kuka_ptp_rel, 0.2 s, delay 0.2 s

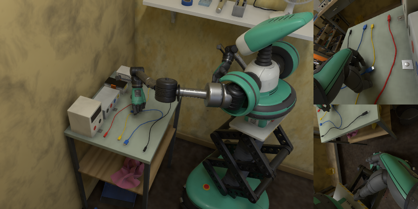R joints 12 20 -7 137 -99 112 -103, 259 -43 923, -72 64 -24, 55 32 -77, 96, tips 15 -12 123, 21 106 124, 4 106 125, -13 107 122, -28 104 102. L joints 103 45 -114 72 -91 106 -9, 509 392 809, 3 5 -100, 82 -58 0, 12, tips 17 -28 106, 17 -66 108, 6 -43 74, -10 -40 66, -21 -39 59. Torso joints 201. Base. Camera -314 1150 1901, 48 -55 -68, -71 -70 6

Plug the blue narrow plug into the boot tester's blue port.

R: PTP_REL {A1 0.11, A2 -0.03, A3 -0.10, A4 -0.12, A5 -0.05, A6 -0.01, A7 0.03}
L: PTP_REL {A1 -0.58, A2 -0.31, A3 -0.05, A4 -0.63, A5 -0.10, A6 -0.50, A7 -0.19}
L: GRIP(12.3)
